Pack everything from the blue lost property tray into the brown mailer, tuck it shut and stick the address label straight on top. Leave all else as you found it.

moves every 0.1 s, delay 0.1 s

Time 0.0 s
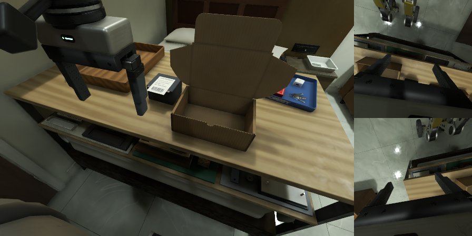C546 R603556254500600500405500533110e619501184 L474545299500600500405500533110e405482280 E519546

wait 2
L499499501500498500500
L497498503501496499500
L495497505501494498500
L493496507502491497500e490504491
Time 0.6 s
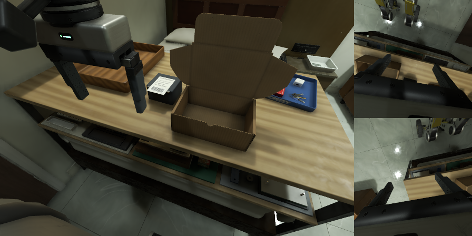C546 R603556254500600500405500533110e619501184 L473545299501600500404501529110e404482279 E519546

L491494508502488496500e489505488
L489493509502486496500e486507488
L487493510502485495500e485510488
L486493511502483494500e483512486
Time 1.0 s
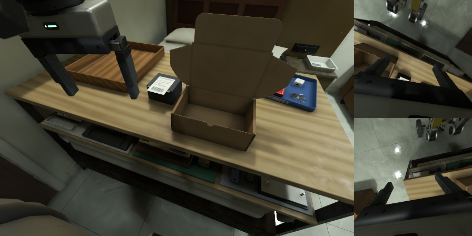C546 R603556254500600500405500533110e619502184 L469542303506600504401506511110e399485275 E519546

L485492511502481492500e482516486
L485493511501480491500e482519486
L485494511500479491500e482520487
L485495510499479490500e483524489
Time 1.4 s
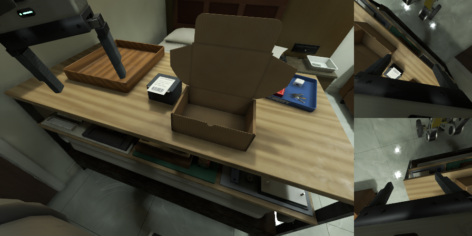C546 R603556254500600500405500533110e619501184 L463539308517598509403518483110e391492269 E519546

L486496510498479489500e483527491
L488498510497480488500e484530494
L491499510496480488500e487530498
L494501509495481488500e489532501
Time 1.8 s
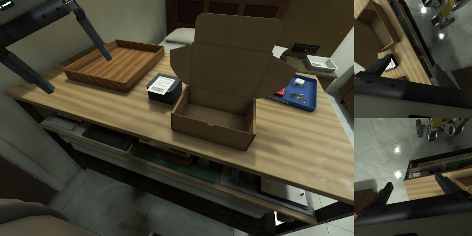C546 R603556254500600500405500533110e619502184 L457538312530595512417532454110e384504266 E519546

L497502508494483487500e493532504
L501502509493485488500e494533508
L506503509492486489500e498531514
L510503508491488490500e501528518
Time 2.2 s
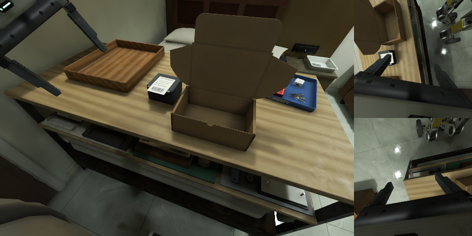C546 R603556254500600500405500533110e619502184 L457538316544589513438540433110e381517268 E519546

L514502507491490491500e505525520
L517501507492491493500e508522523
Re500498500 L519501506492492494500e510517525
Re499499500 L521499505493493496500e512511525
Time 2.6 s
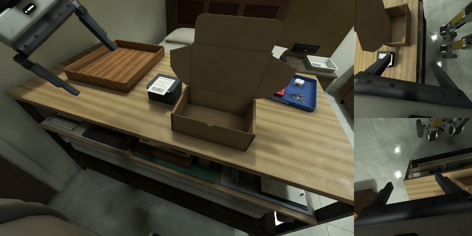C546 R603556254500600500405500533110e619502184 L463540319553584509454537419110e382529276 E519546

Re499501500 L522498504493495498500e514507526
L523497503494495499500e515501527
L523497503495495501500e515499525
L522497501496496502500e516496524
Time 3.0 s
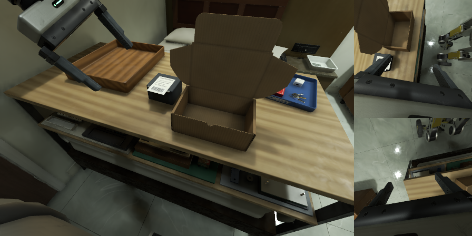C546 R603556254500600500405500533110e619501184 L472538320555584505462530412110e388532287 E519546

Re499499500 L520496500496496503500e516492521
L519496501497496503500e516490518
L517496501499496504500e515488516
L515496500500496504500e513488513
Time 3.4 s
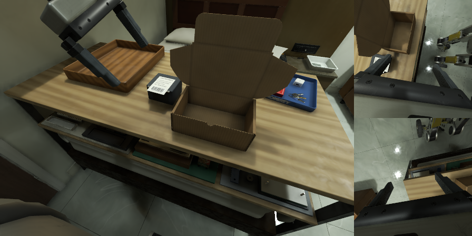C546 R603556254500600500405500533110e619501184 L481537321550586504466524409110e395529297 E519546

L512496499500496504500e512489511
L510497500500497504500e511488509
L509498500500497503500e510488507
L507498500500497503500e507490505
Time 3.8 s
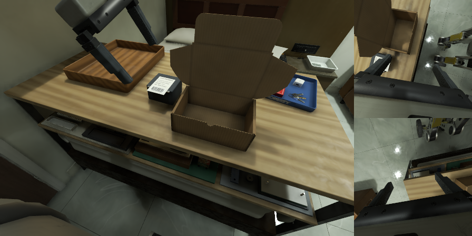C546 R603556254500600500405500533110e619501184 L486535321544589506470521407110e401523302 E519546

L505498500501498502500
L503498500501499501500
L501499500500499501500
hold
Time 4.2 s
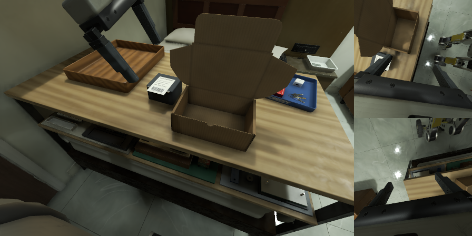C546 R603556254500600500405500533110e619501184 L488535321542591508472521406110e403521304 E519546

hold
hold
B498500496
B492500488
B484500477
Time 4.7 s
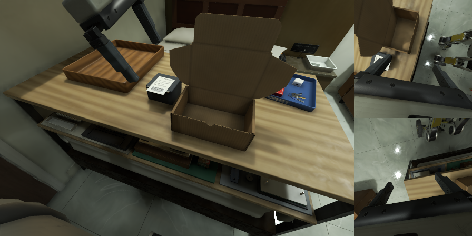C546 R603556254500600500405500533110e619501184 L488535321541591508472521406110e403520303 E519546

L501499498 B476501466
R500500498 B470501456
L501500500 B464502446
B458502438
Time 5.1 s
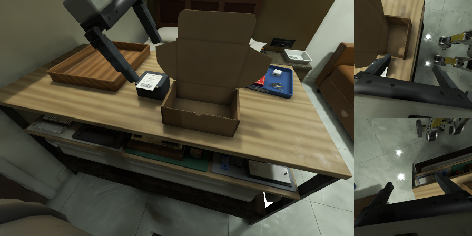C546 R603556254500600500406500533110e620501187 L488535321541591508472521406110e403520304 E519546

R500499499 B453503432
R500499498 B450503427
B448504422
B446504419
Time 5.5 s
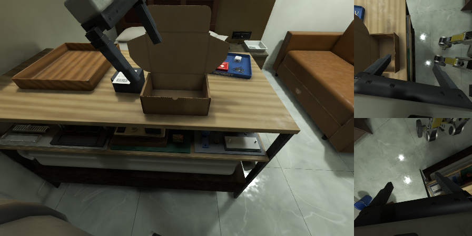C546 R604556254500600500405500533110e620501189 L488535321541591508472521406110e402520304 E519546

B446504419
B446504420
L500500500 B448504423
B450504427
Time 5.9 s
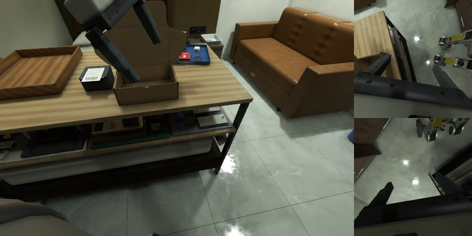C546 R604556254500600500405500533110e620501189 L488535321541591508472521406110e402520304 E519546

B454503432
B459502439
R500500501 B465502447
B471502456
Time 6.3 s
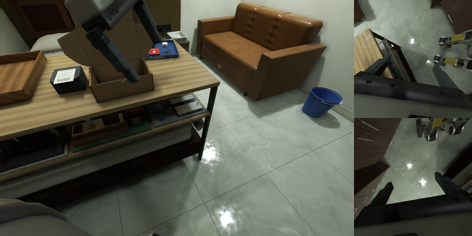C546 R604556254500600500405500533110e620501187 L488535321541591508472521406110e403520304 E519546

L499500501 B477501466
L499500501 B485500477
R500500501 B492500488
R500500503 L499501501 B500500496
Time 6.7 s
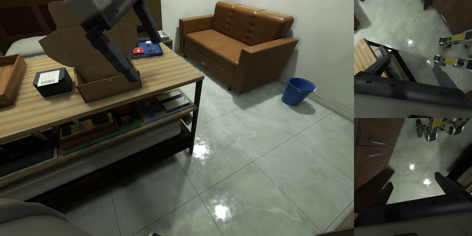C546 R604556254500600500405500533110e619501184 L488535321541591508472521406110e404520304 E519546

R499500502 B506500498
B513500497
B519500494
B524499491
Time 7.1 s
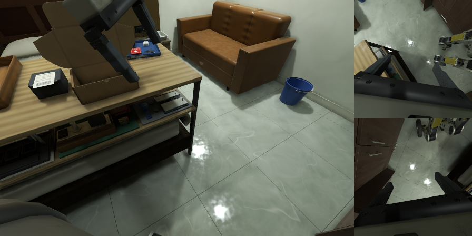C546 R603556254500600500405500533110e619501183 L488535321541591508472521406110e403521303 E519546

B530499489
B536499487
B541500485
B546500483
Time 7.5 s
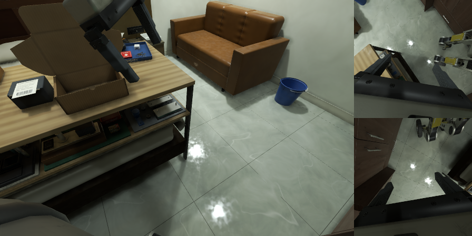C546 R603556254500600500405500533110e618501182 L488535321541591508472521406110e402521301 E519546

B551499482
B556499481
B560499479
B563499478
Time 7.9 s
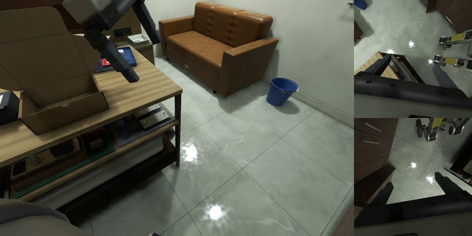C546 R603556254500600500405500533110e618501182 L488535321541591508472521406110e402521300 E519546

B566498477
B569498476
R501501500 L501500501 B571498475
B573499474
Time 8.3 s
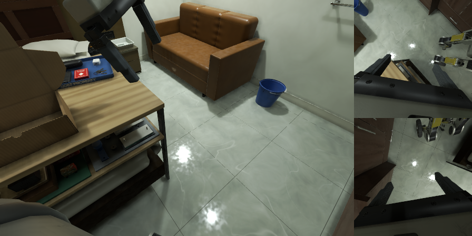C546 R603556254500600500405500533110e618501181 L488535321541591508472521406110e402521299 E519546

B574498474
B575498473
B575498473
B575498474
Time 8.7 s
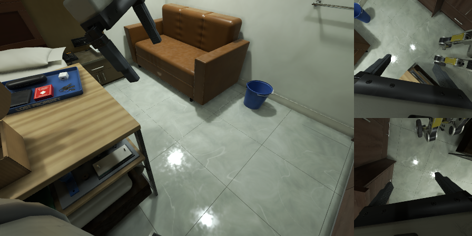C546 R603556254500600500405500533110e618501181 L488535321541591508472521406110e402520299 E519546

B574498475
B572499475
B570499475
B568498476
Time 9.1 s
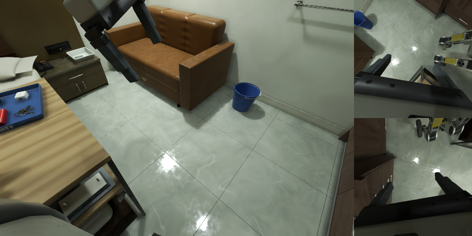C546 R603556254500600500405500533110e618501181 L488535321541591508472521406110e402520299 E519546

B565498477
B562499478
B558499479
B554499481
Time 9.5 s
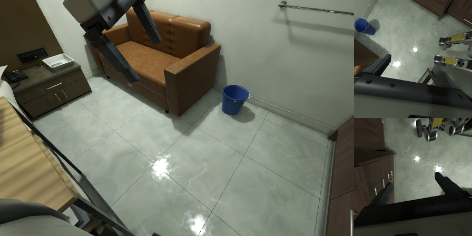C546 R603556254500600500405500533110e618501181 L488535321541591508472521406110e402520300 E519546

B549499483
B545500484
L499500499 B539500486
B534500488
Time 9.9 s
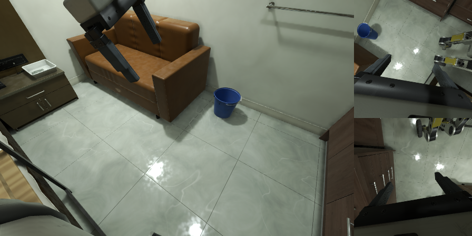C546 R603556254500600500405500533110e618501182 L488535321541591508472521406110e403520301 E519546

B528499490
B523499492
B516500494
B510500496
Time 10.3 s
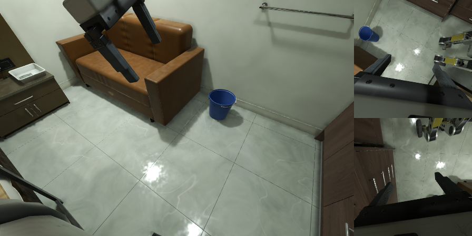C546 R603556254500600500405500533110e618501183 L488535321541591508472521406110e403521303 E519546

hold
hold
hold
hold
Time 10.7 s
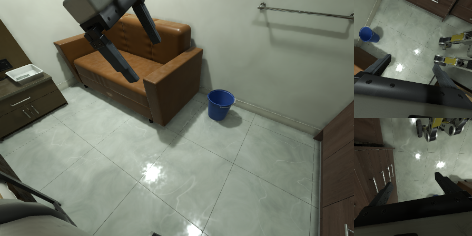C546 R603556254500600500405500533110e619501184 L488535321541591508472521406110e404521304 E519546

hold
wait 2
B501500501
B503500505
B507500512
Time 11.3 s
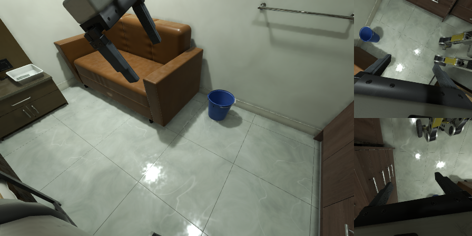C546 R603556254500600500405500533110e619501183 L488535321541591508472521406110e404521304 E519546

B511500519
B515500525
R500500501 B519501530
B522501536
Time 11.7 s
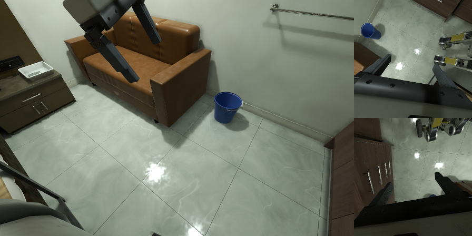C546 R603556254500600500405500533110e618501181 L488535321541591508472521406110e404521304 E519546

B525501542
L499500500 B529501547
B532501552
B535502558
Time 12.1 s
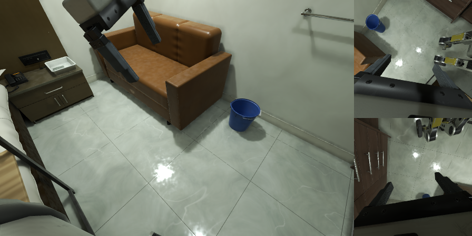C546 R603556254500600500405500533110e618501180 L488535321541591508472521406110e405521304 E519546

R499500501 B537502563
R499500501 B540503567
B542503570
B545503573
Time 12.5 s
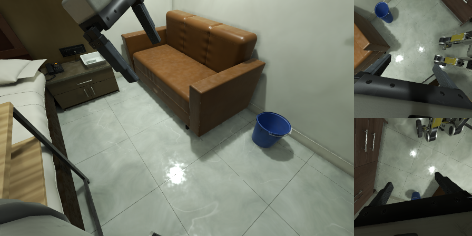C546 R603556254500600500405500533110e617501179 L488535321541591508472521406110e405521304 E519546

B547503577
B548503580
B549504582
L499500500 B551504584
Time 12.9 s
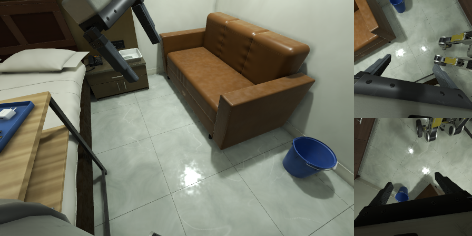C546 R603556254500600500405500533110e617501178 L487535321541591508472521406110e405521304 E519546

B552504586
R500500501 B552504587
B552504587
B552504587
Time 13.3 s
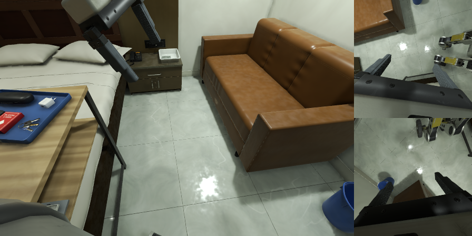C546 R603556255500600500405500533110e617501178 L487535321541591508472521406110e405521304 E519546

B552504586
B552504586
B551504585
B550504583
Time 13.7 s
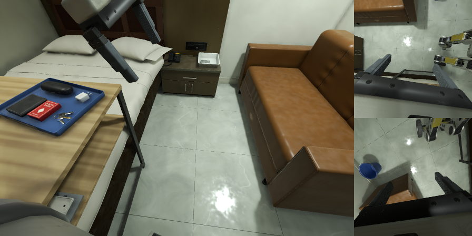C546 R603556255500600500405500533110e617501178 L487535321541591508472521406110e405521304 E519546

B549504580
B547504578
B545503575
B543502571
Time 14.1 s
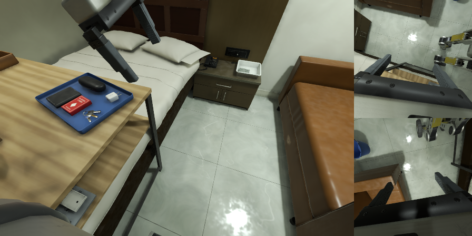C546 R603556254500600500405500533110e617501178 L487535321541591508472521406110e405521304 E519546

B541502567
B538502563
B535502559
B532502554
